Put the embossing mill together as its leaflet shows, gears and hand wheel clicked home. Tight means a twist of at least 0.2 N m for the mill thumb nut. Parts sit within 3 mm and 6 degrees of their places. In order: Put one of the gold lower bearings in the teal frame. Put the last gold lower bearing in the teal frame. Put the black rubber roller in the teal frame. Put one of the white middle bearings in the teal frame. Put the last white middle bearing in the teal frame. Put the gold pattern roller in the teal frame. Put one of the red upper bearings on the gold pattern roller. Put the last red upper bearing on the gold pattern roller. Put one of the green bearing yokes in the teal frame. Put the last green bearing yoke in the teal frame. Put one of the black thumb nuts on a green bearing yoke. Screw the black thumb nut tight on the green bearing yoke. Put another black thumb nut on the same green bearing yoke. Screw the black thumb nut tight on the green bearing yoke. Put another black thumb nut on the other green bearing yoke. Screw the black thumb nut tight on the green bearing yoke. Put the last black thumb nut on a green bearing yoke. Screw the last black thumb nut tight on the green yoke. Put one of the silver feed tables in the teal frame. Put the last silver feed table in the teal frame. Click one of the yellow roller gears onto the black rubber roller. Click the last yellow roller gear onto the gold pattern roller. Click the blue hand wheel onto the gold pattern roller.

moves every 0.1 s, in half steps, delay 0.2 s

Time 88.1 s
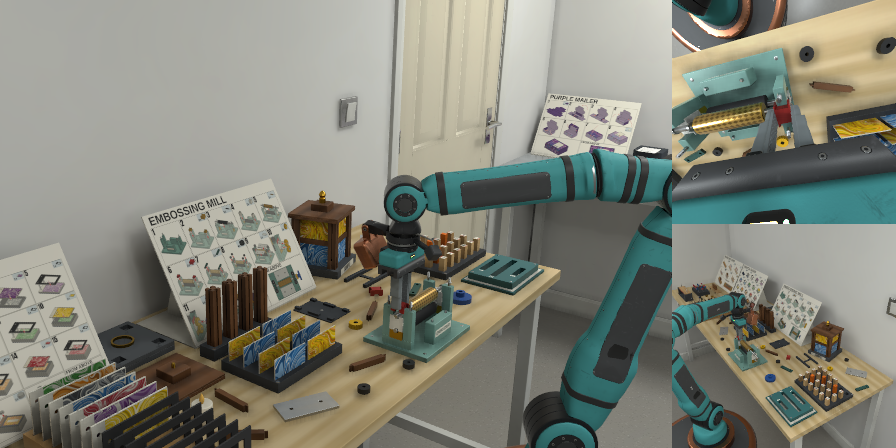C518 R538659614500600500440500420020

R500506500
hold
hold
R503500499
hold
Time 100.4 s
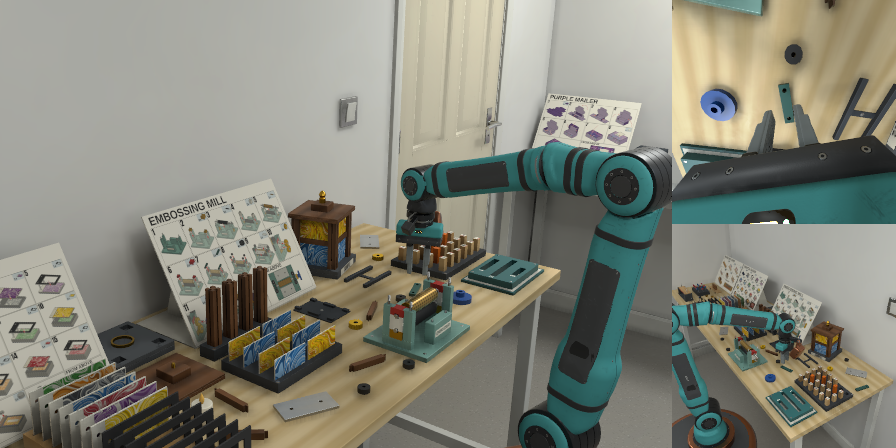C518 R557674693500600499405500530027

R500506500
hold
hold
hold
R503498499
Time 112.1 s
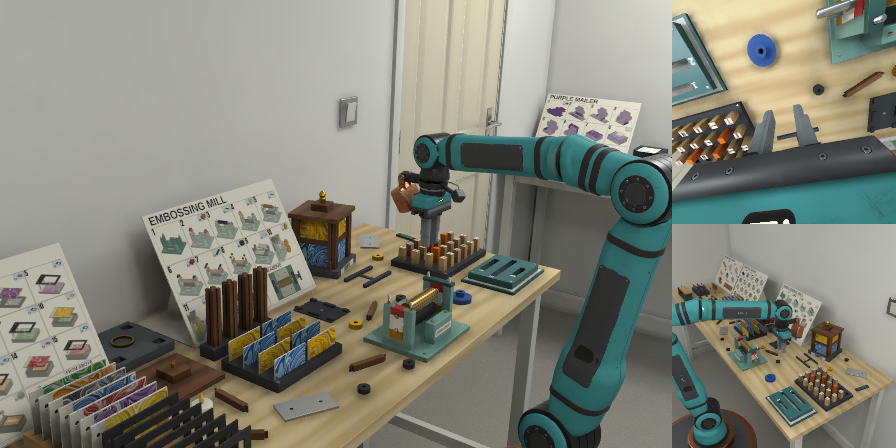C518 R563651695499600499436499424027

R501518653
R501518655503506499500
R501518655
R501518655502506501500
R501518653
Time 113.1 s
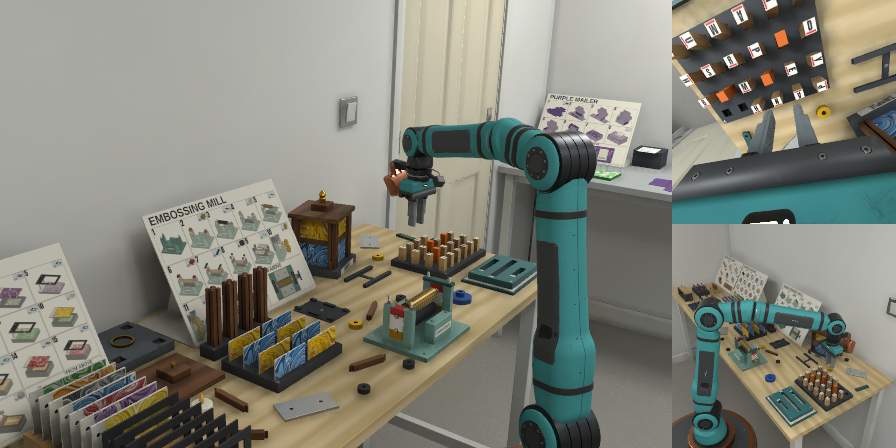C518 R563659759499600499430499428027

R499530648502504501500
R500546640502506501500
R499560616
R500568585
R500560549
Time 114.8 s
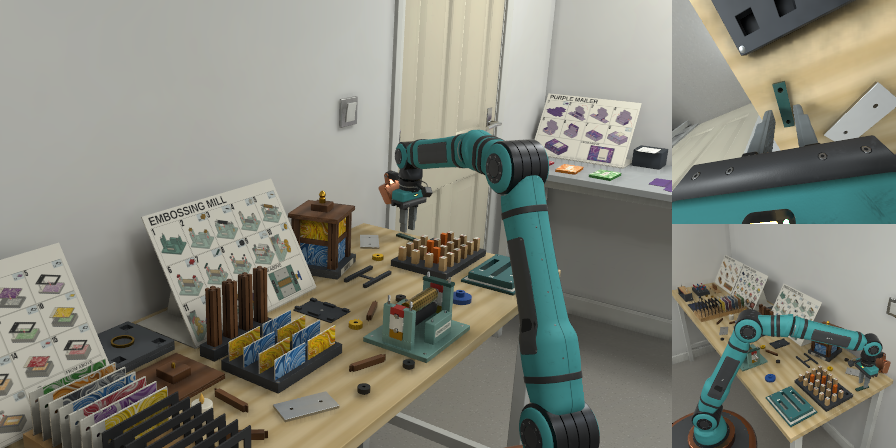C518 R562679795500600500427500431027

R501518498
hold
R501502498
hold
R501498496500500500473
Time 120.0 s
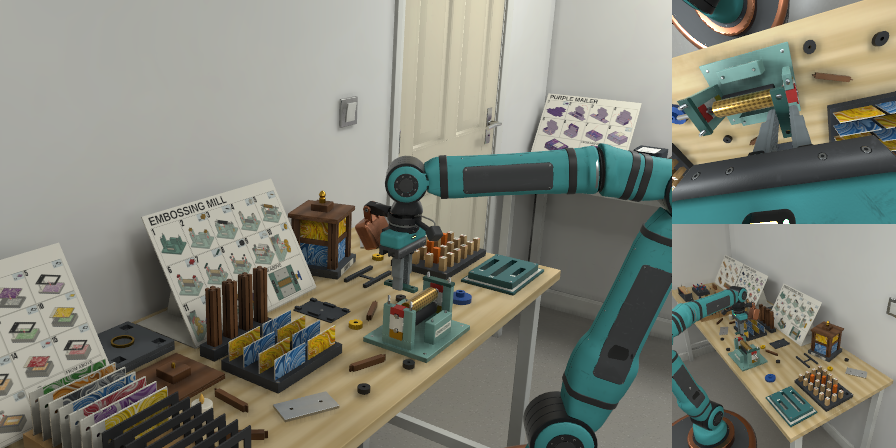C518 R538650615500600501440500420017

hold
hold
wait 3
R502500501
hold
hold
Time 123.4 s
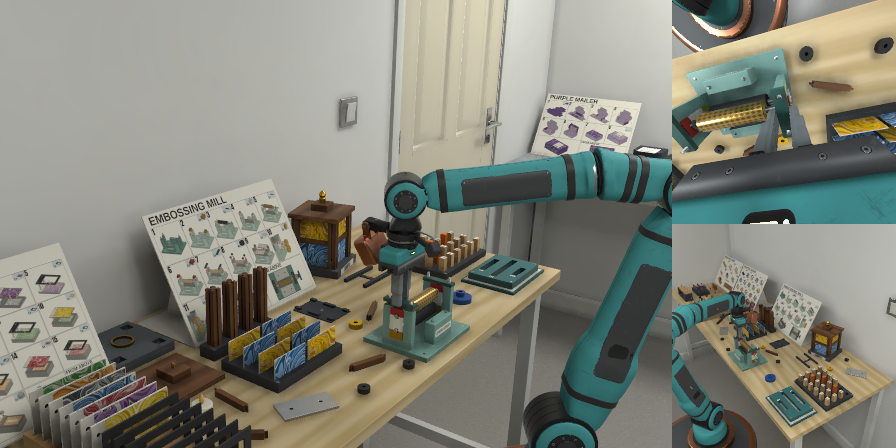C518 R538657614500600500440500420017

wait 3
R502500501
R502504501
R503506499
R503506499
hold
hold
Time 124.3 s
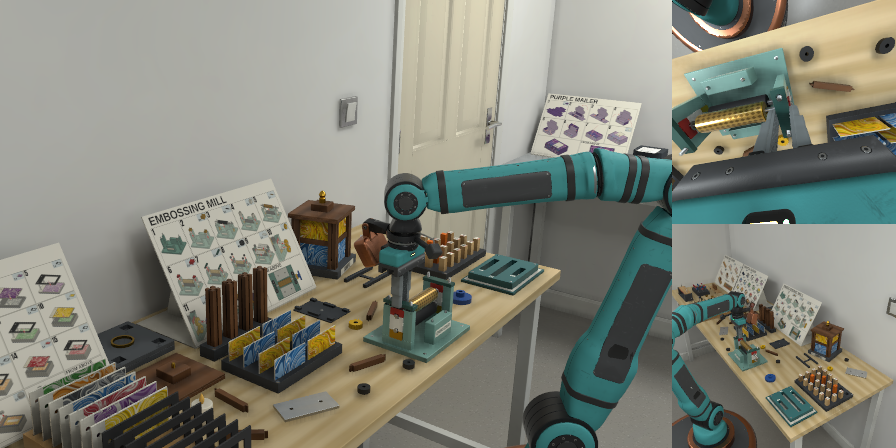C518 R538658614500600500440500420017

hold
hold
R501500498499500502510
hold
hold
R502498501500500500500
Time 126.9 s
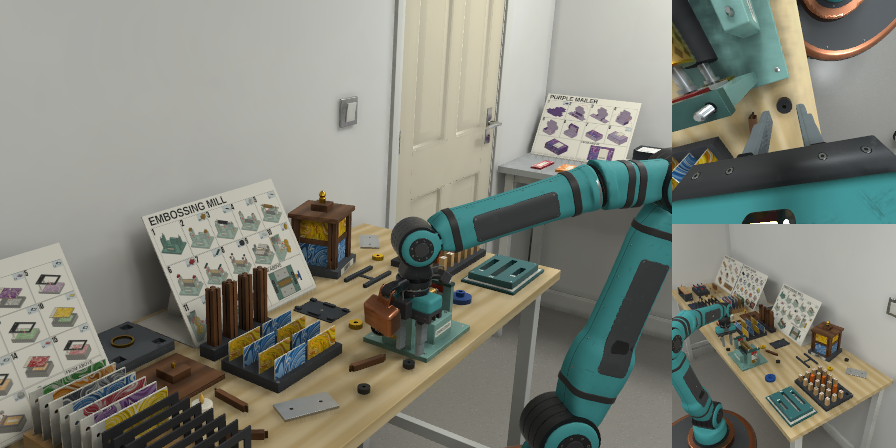C518 R542675594500600500576500435035

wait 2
R501520498
R501538498500498500500
R501544498
R501534498
R501520498
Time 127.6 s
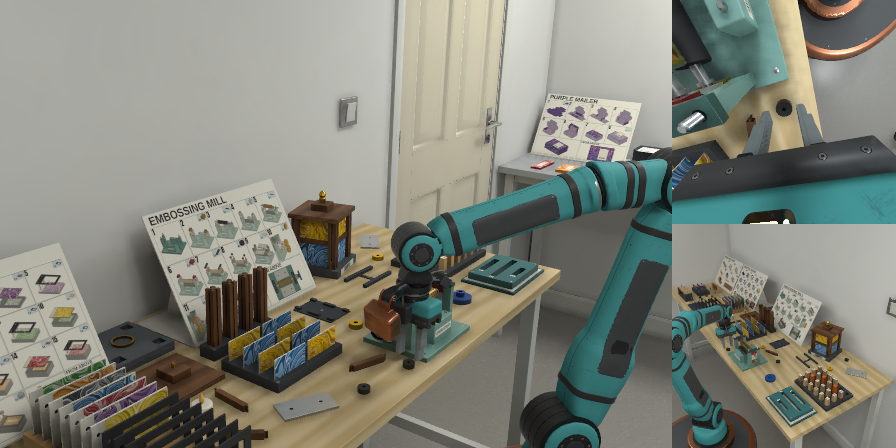C518 R542680594500600500576500435035

R503510499
R502504501
hold
hold
R501498498500500500465
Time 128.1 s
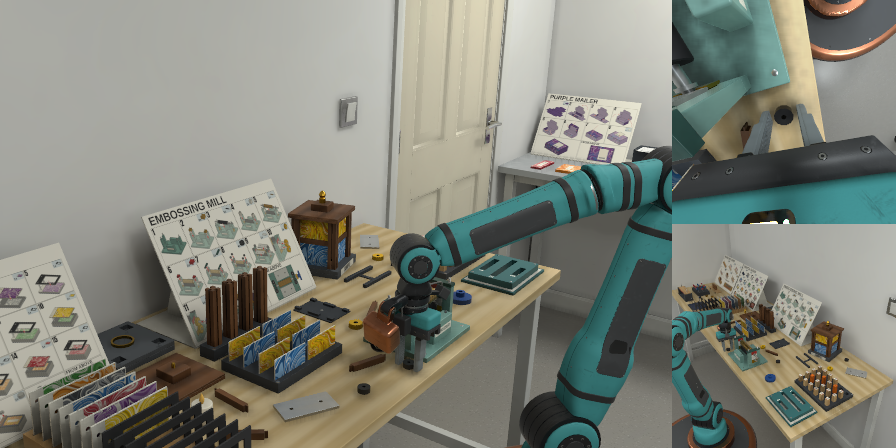C518 R542683594500600500576500435035

hold
hold
hold
hold
hold
R502498501
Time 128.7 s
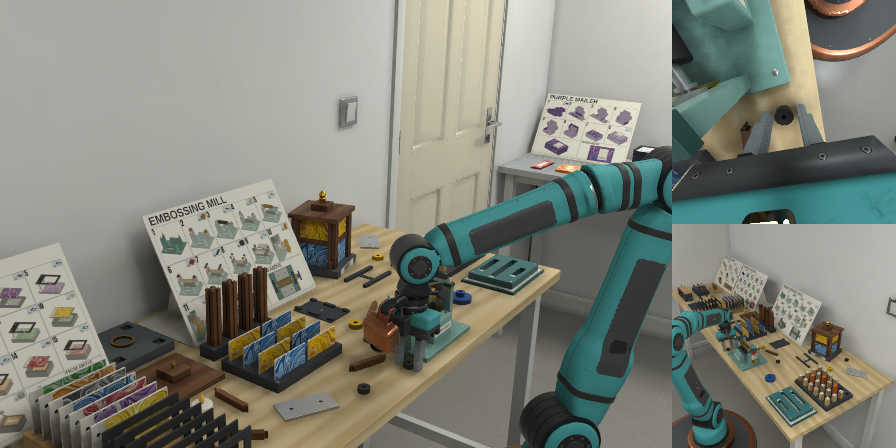C518 R542683594500600500576500435024

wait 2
R503448499
R502398501
R502356505499498502500
R505348517500492500500
R507358541500476500500
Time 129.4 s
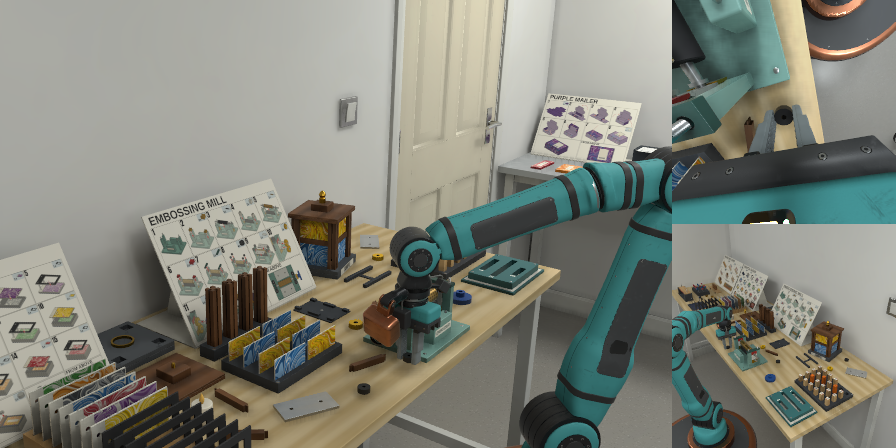C518 R542673594500600500576500436024

R509380565501462498500
R511426578500454500500
R510470575501456498500
R509504554503468499500
R505516529
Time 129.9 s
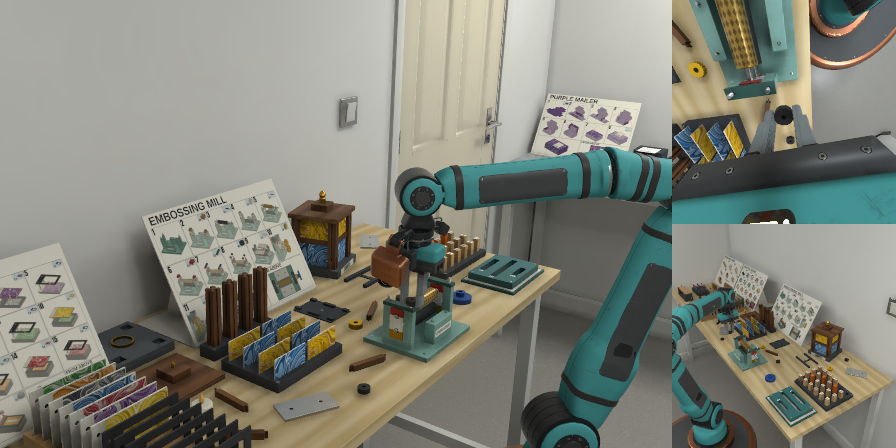C518 R543649604499600499588500453024

R502514511
R501508503
hold
hold
R502500501
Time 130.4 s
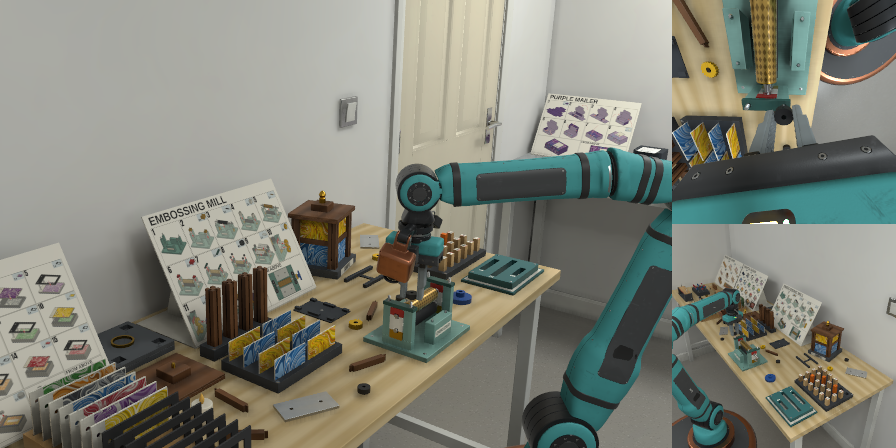C518 R544651609500600500593500462024

hold
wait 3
R501502498
R501504498
R501508498
R502510501
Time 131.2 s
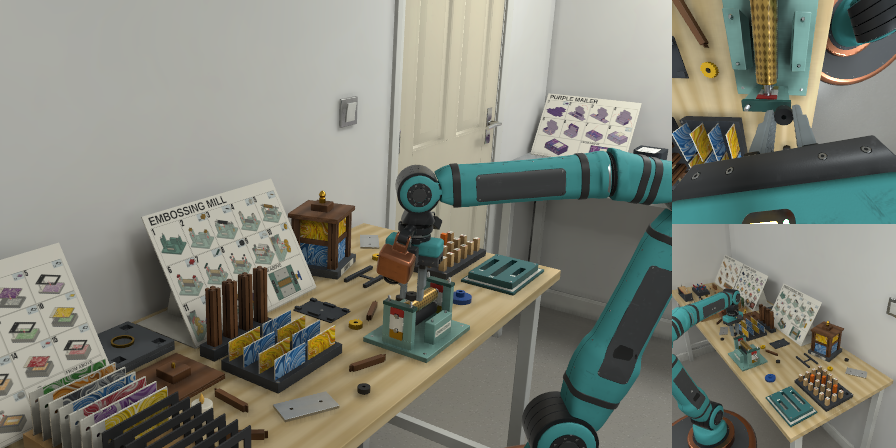C518 R543652609500600500593500462024

R502510501
R502510501
R501510498
R501508498
R503506499
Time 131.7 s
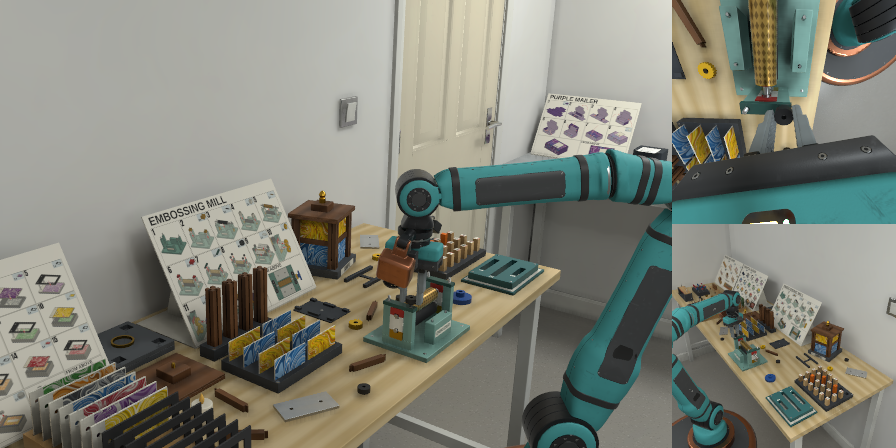C518 R543655610500600500593500462024

hold
hold
R502500501500544500500
R502500501500590500500
R502500501500626500500
R502500501500638500500
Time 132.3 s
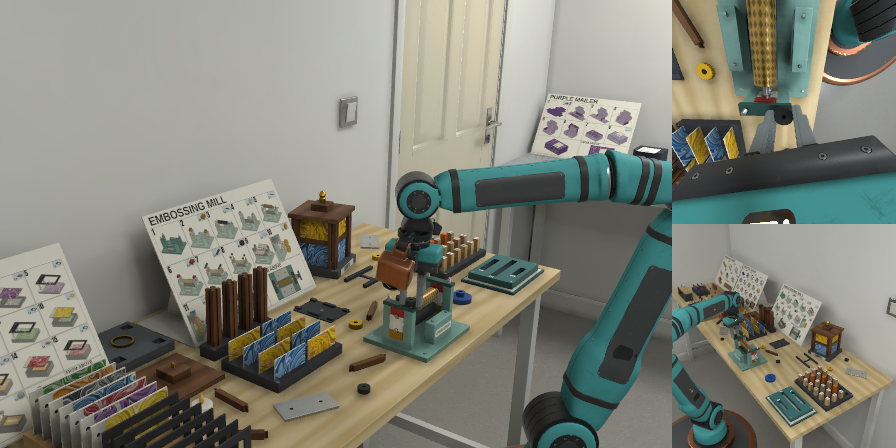C518 R543655609500600500583500445024

R503500499502640501500
R503500499502642501500
R503500499502642501500
R503500499502642501500
R503500499502642501500
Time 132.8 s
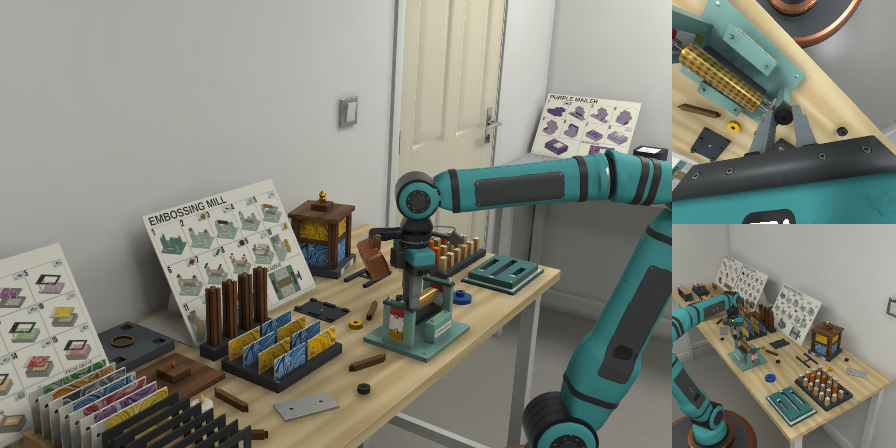C518 R543655610500600500509500400024

R503500499500642500500
R503500499500642500500
R503500499500640500500
R503500499500640500500
R503500499500642500500
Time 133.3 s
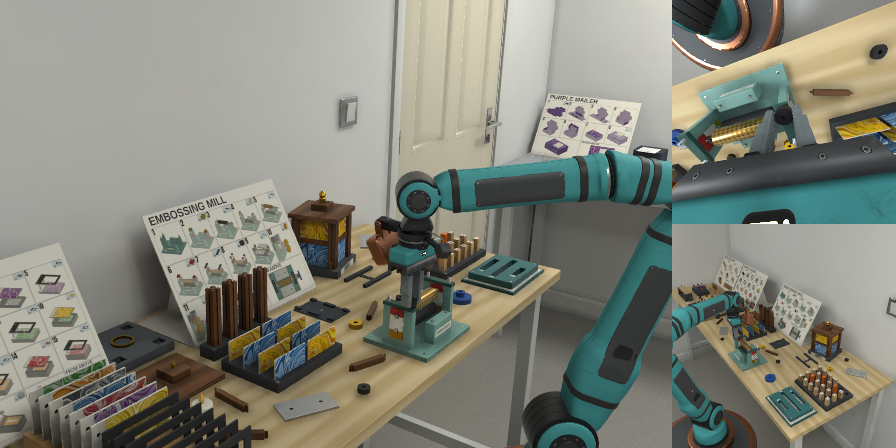C518 R543655610500600500414500449024

R501500496500642500500
R501500496500642500500
R501500498500642500500
R501500498500642500500
R501500498500642500500
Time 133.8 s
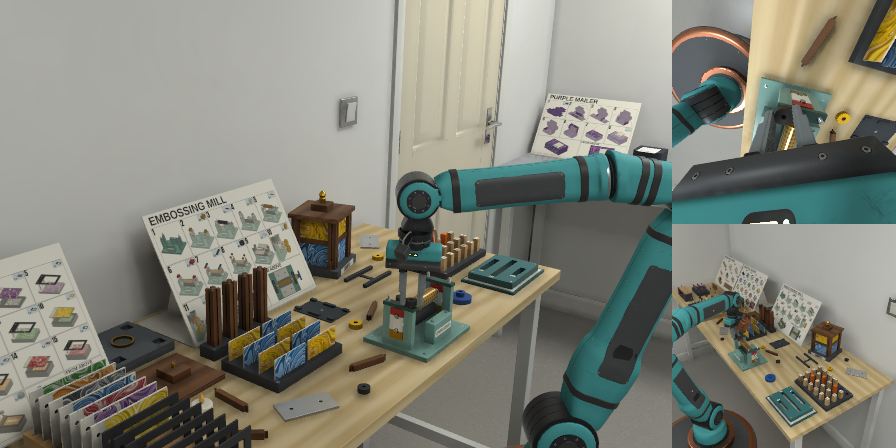C518 R544655610500600500407500537024

R501500498500634500500
R501500498500602500500
R501500498500562500510
R501500498500530500509
hold
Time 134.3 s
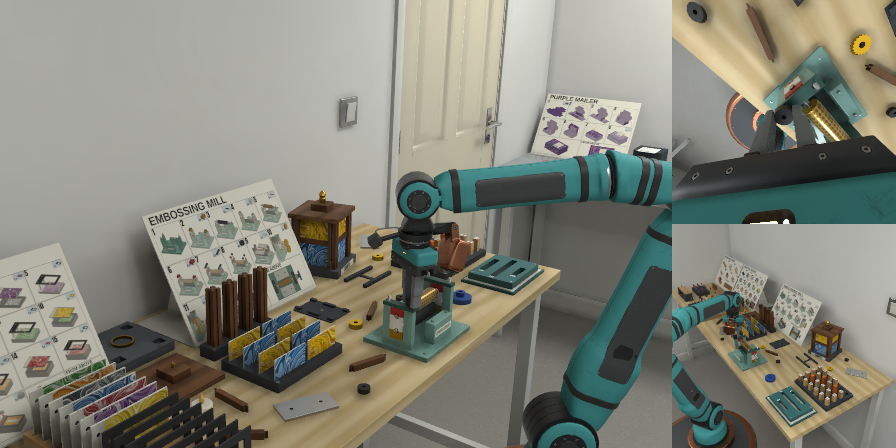C518 R544655610500600500472500596024

hold
hold
hold
R501498498500454500500
R501498498500410500500
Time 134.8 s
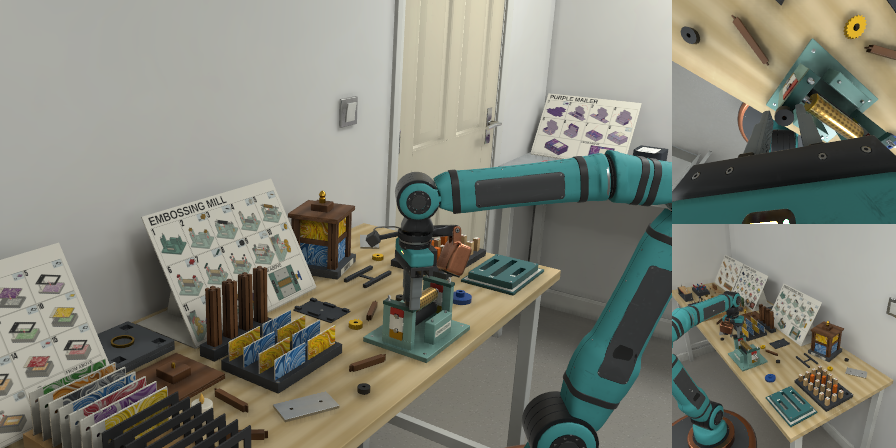C518 R544655609500600500480500598033

R500500500500376500500
R502500501500364500500
R502498501500360500500
R503498499500360500500
R503498499500360500500
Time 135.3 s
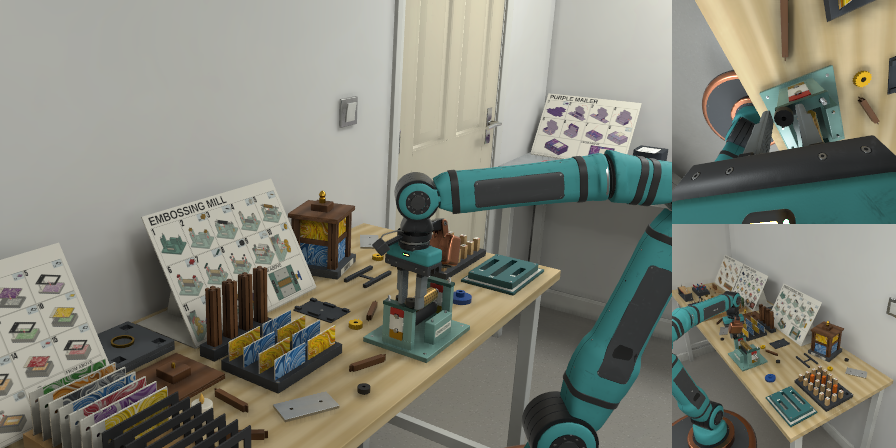C518 R543656610500600500416500555033

R503498499500360500500
R503498499499360502500
R501498498499360502500
R501498498499360502500
R500498500500360500500
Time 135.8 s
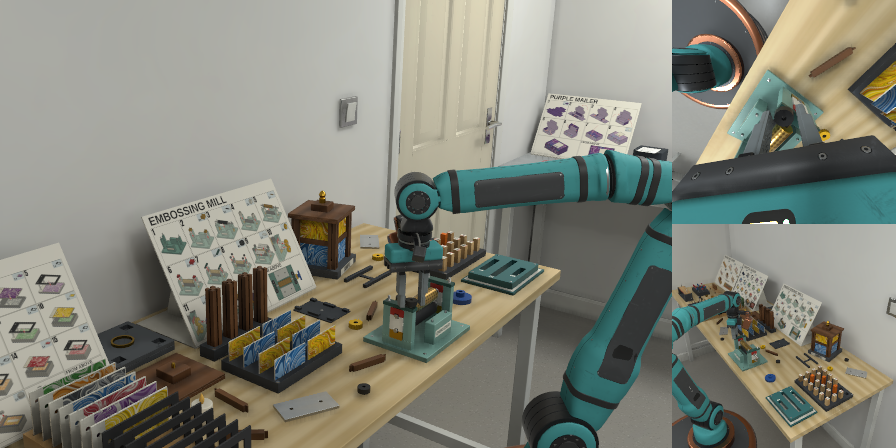C518 R544656609500600500409500458033

R502498501500360500500
R502498501500360500500
R503498499500360500500
R503498499500360500500
R503498499500360500500
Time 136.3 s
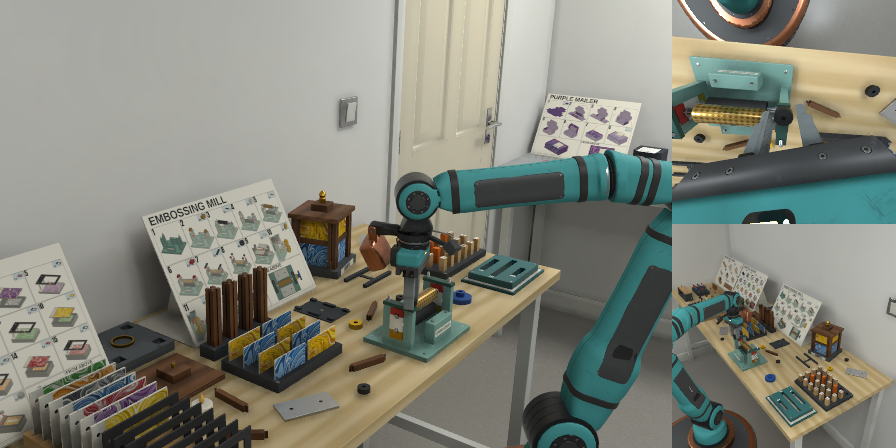C518 R543655609500600500497500400033

R502498501500360500500
R502498501500360500500
R500500500498360499500
R501500498498360499500
R501498498498360499500
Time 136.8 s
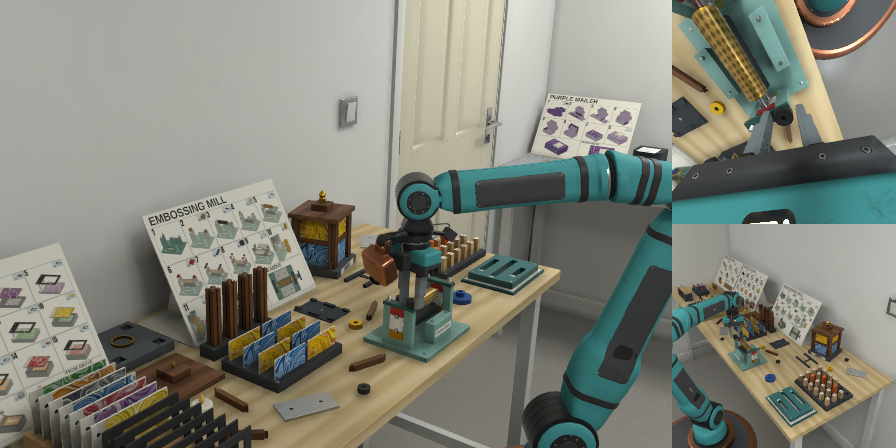C518 R544655610500600501577500436033

R503498499500360500500
R502498501500362500500
R502498501500362500500
R500498500500368500500
R501498498500404500500
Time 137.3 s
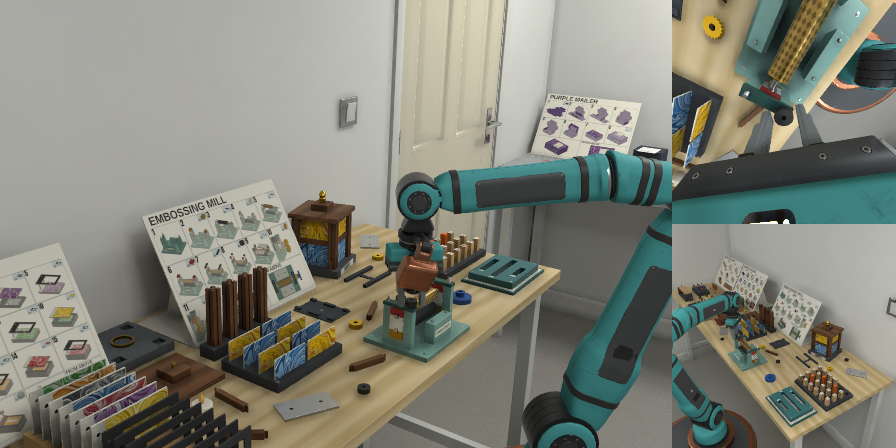C518 R544656610500600500595500530033

hold
hold
R502498501500494500467
hold
R503498499500500500500
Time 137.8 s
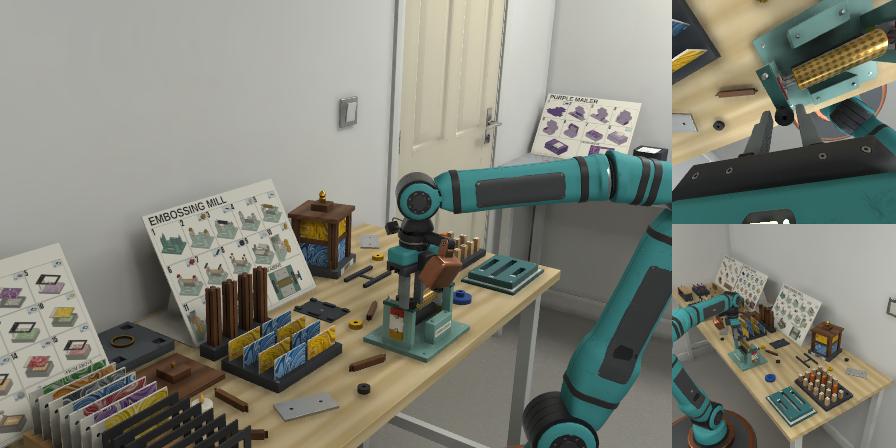C518 R543656609500600500575500567030

hold
hold
hold
R501498498500544500500
R501498498500590500500
R501498498500624500500
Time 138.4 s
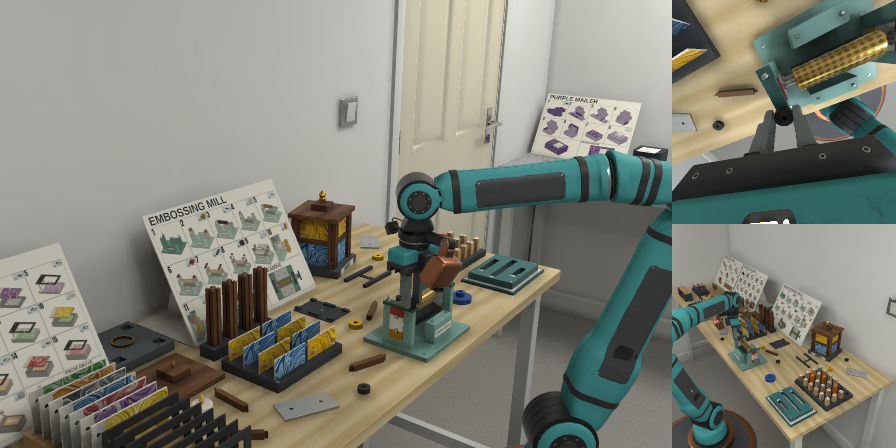C518 R543656610500600500578500563024

R501498498500634500500
R501498498500638500500
R501498498500638500500
R501498498500638500500
R501498498500638500500
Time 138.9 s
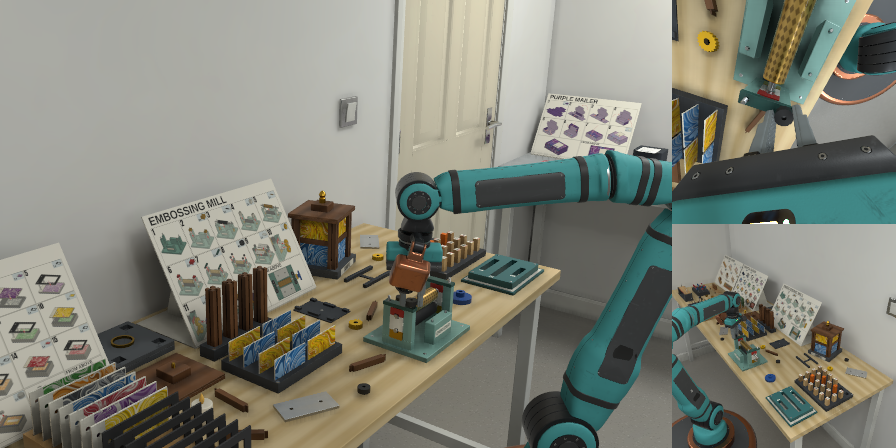C518 R543656610500600500597500475024

R501498498500640500500
R501498498500640500500
R501498498500640500500
R501498498500638500500
R501498498499638502500
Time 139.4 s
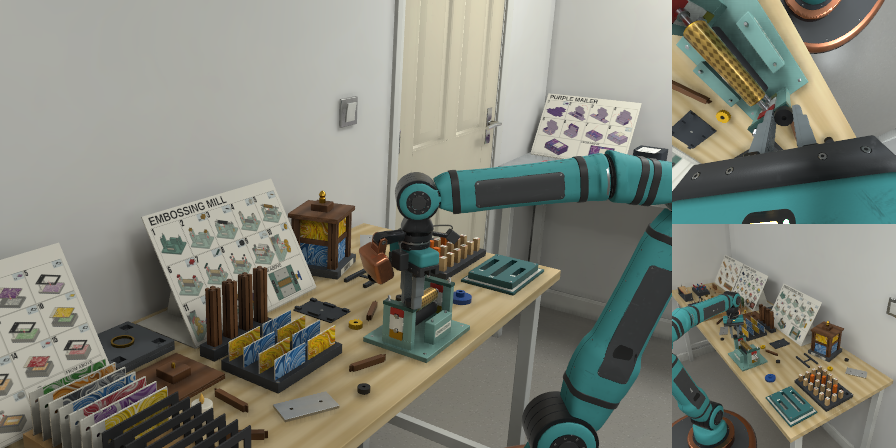C518 R543656610500600500532500405024

R501498498499638502500
R501498498500638500500
R501498498500640500500
R501498498500640500500
R501498498500640500500
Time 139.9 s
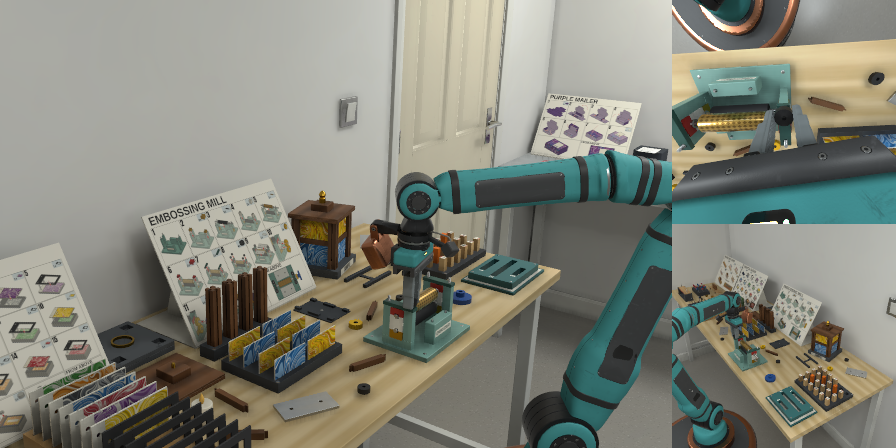C518 R543656610500600500438500422024

R501498498500638500500
R501498498500638500500
R501498498500638500500
R501498498500638500500
R501498498500640500500
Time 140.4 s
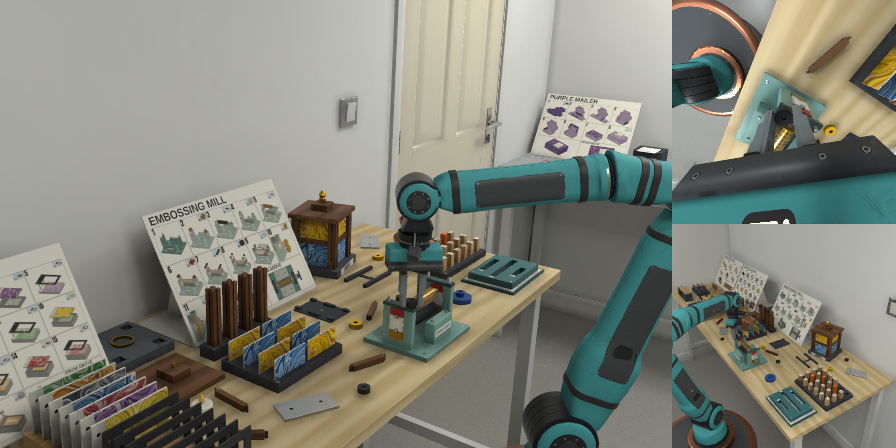C518 R543656610500600500401500510024

R501498498502640501500
R501498498502640501500
R501498498500632500500
R501498498499600502500
R501498498499562502510
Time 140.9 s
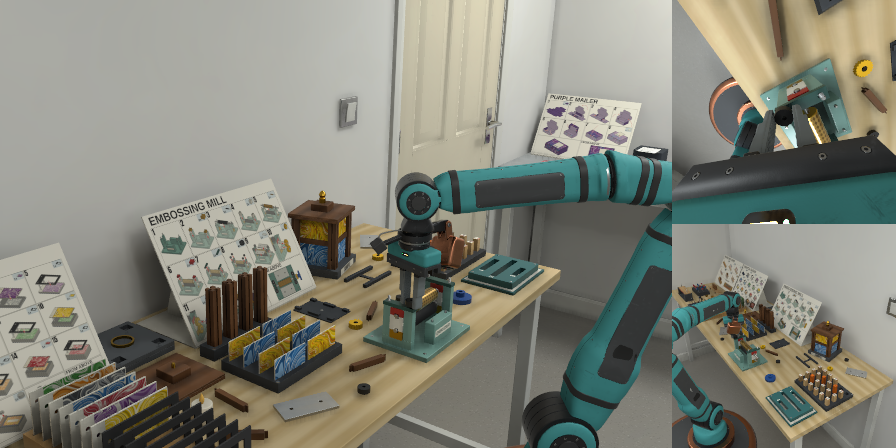C518 R544656610500600500462500592024

R501498498499528502509
hold
R502498501500502500500
hold
hold
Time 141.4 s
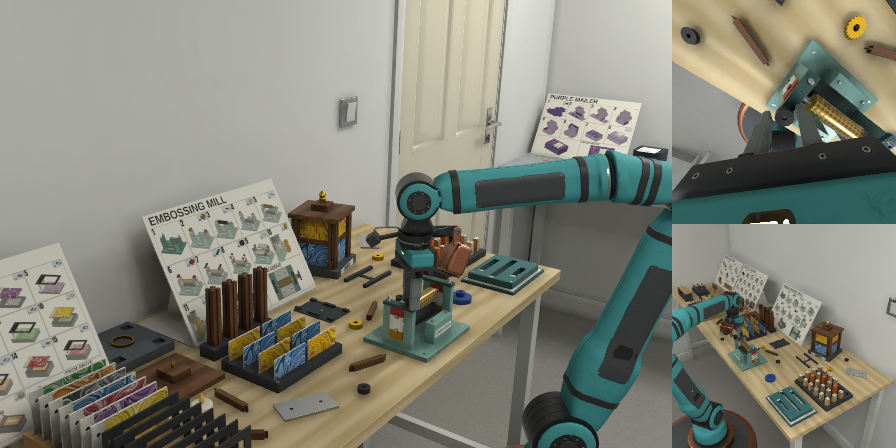C518 R543656610500600500480500598033

hold
R503500499500456500500
R503500499500410500500
R501498498500376500500
R501498498500364500500
R501498498500362500500
R503498499500360500500
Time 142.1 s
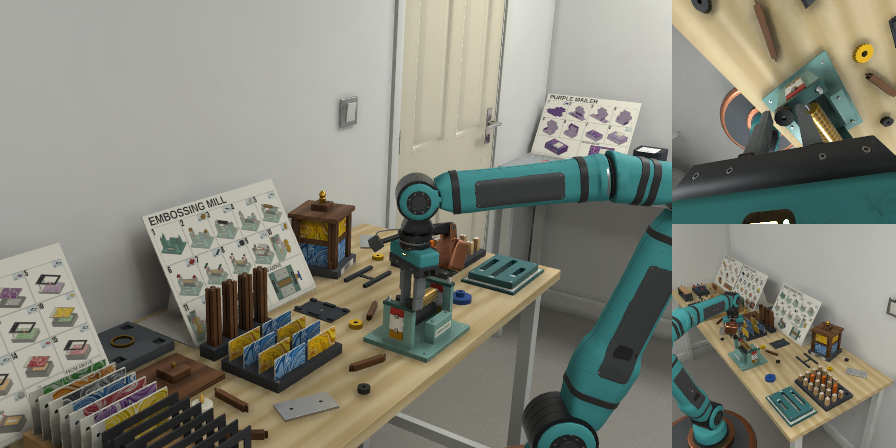C518 R543656610500600500437500577033

R503498499500360500500
R502498501500360500500
R502498501500360500500
R502498501500360500500
R503498499499360502500
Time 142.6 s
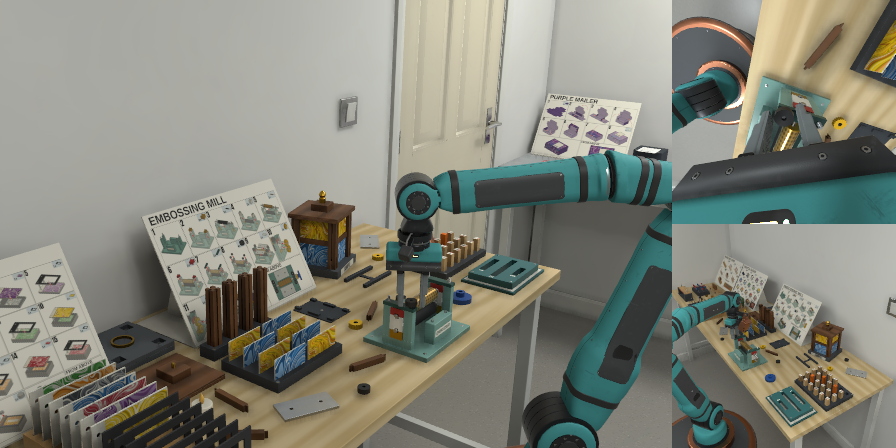C518 R543656610501600500401500488033

R501498498499360502500
R501498498499360502500
R501498498500360500500
R502500501500360500500
R502500501500360500500
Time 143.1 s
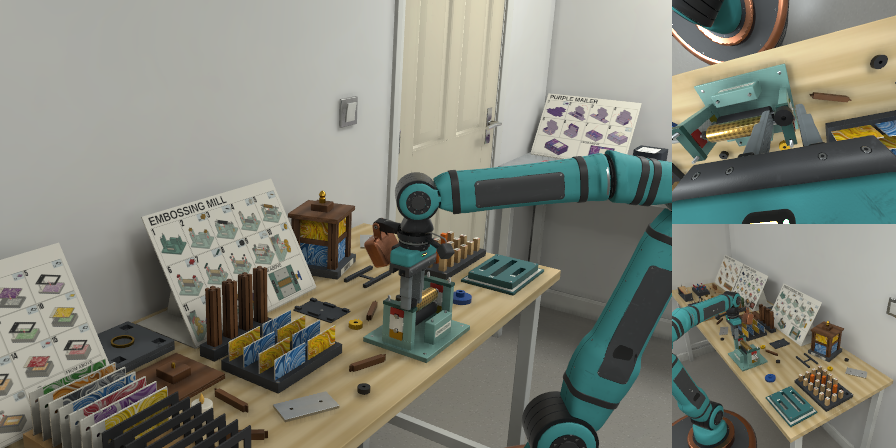C518 R543656609500600500467500406033

R502498501500360500500
R503498499500360500500
R503498499500360500500
R503498499500360500500
R500498500500360500500
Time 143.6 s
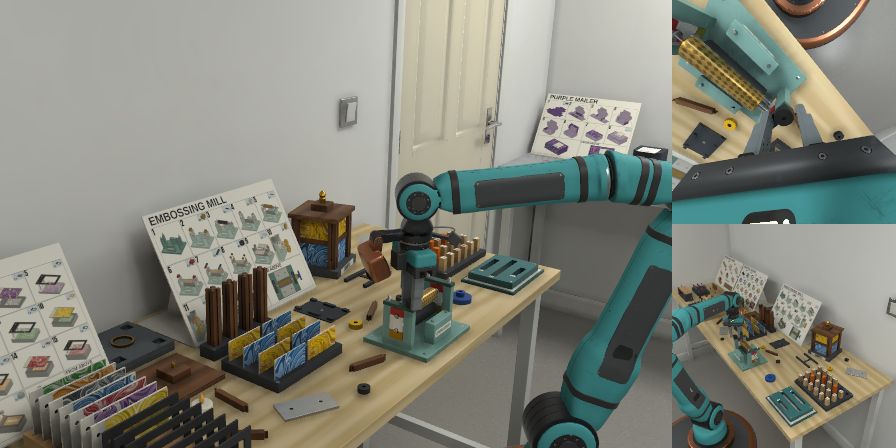C518 R543656609500600501554500416033

R500498500500360500500
R500498500500360500500
R503498499500362500500
R503498499501362498500
R503498499501368498500
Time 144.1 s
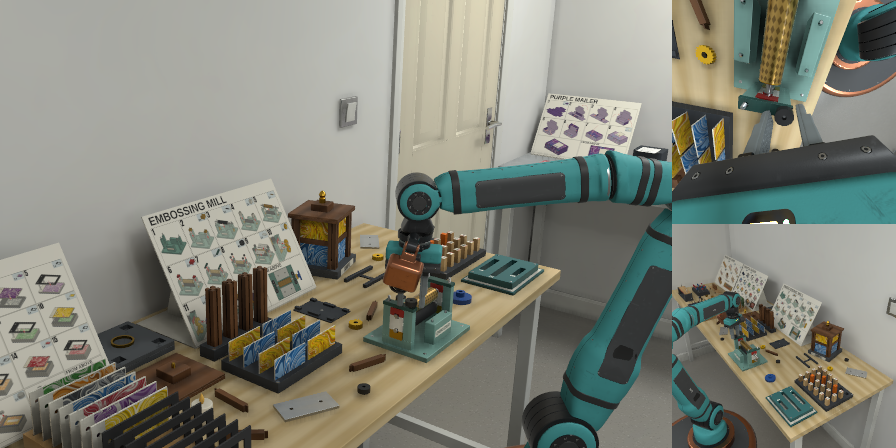C518 R543656610499600501600501500033

R500498500501404498500
hold
R500498500500480500500
R503500499500494500467
hold
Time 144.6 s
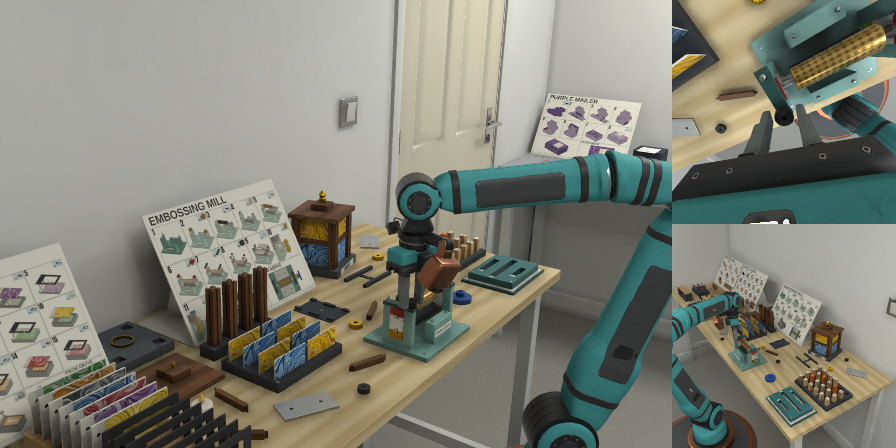C518 R543656610500600501576500565033

hold
hold
hold
hold
hold
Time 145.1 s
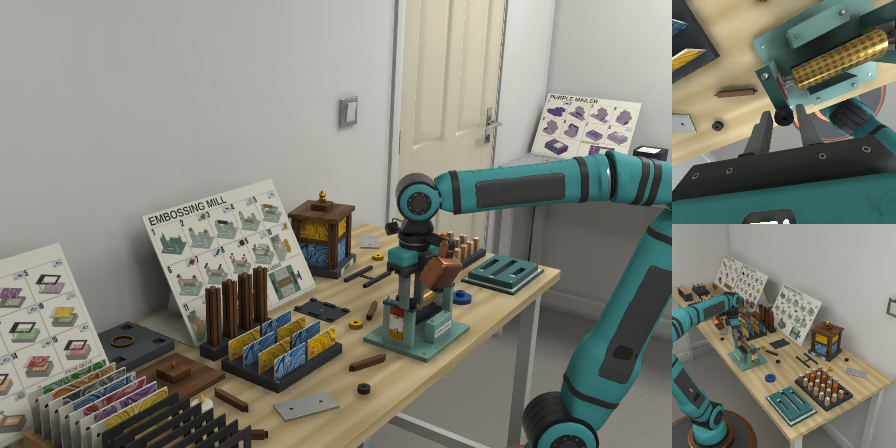C518 R544656610500600500575500567023

hold
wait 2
R500498500500546500500
R500498500500590500500
R500498500500624500500
R501498498500634500500
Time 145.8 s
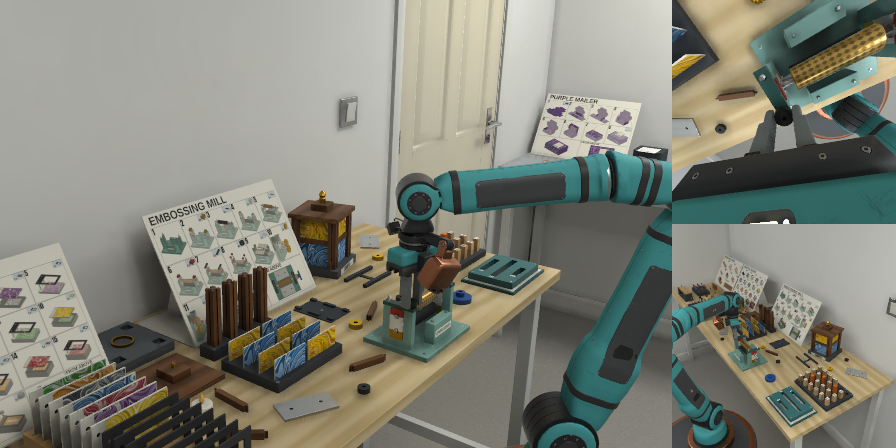C518 R544656610500600500587500550023

R501498498499638502500
R501498498499638502500
R501498498499638502500
R503498499499638502500
R503498499500638500500
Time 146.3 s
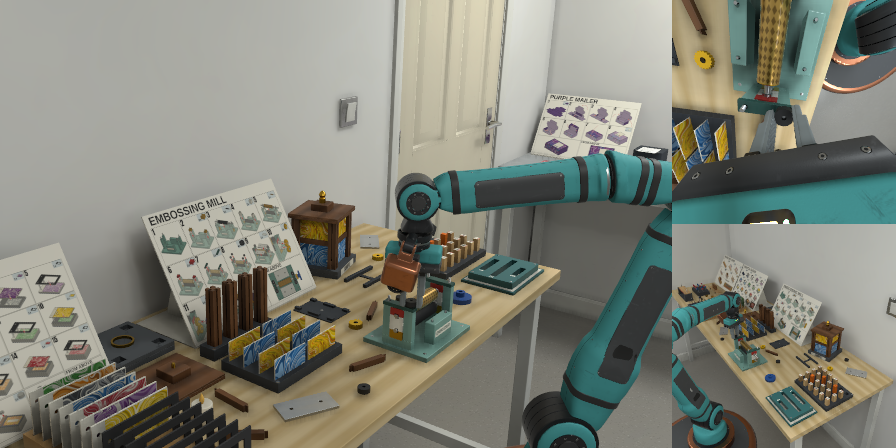C518 R543656609500600500585500447023

R503498499500638500500
R503498499500638500500
R503498499500640500500
R503498499500640500500
R503498499500640500500
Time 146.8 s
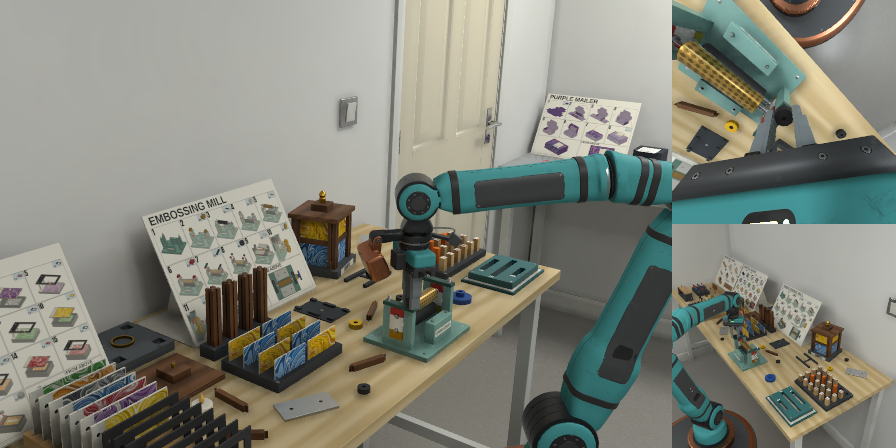C518 R543656610500600500502500400023

R503498499500638500500
R503498499502638501500
R503498499501638503500
R503498499501638503500
R501498498500638500500
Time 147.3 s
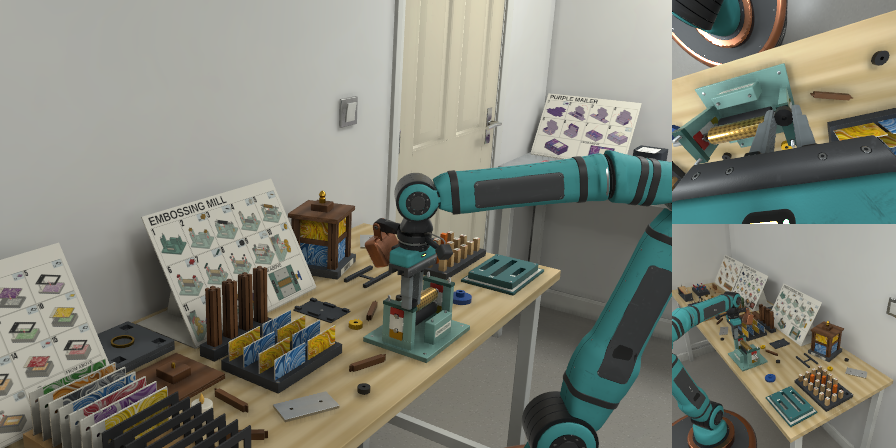C518 R543656610500600500417500444023

R501498498500638500500
R501498498499640502500
R501498498499640502500
R501498498499638502500
R501498498500638500500
